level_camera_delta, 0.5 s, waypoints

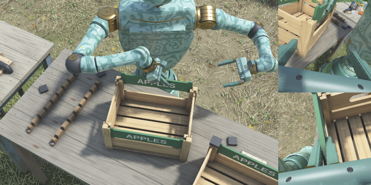R 110 1329 980, 61 79 -12, -19 0 -98, 9. L 382 1323 1017, -95 31 -6, -9 -11 99, 110. Base. Camera 1553, -1 82 57, 100 2 0

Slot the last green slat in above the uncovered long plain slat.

R500556502500500500491 L500500500500500500500 B500500500
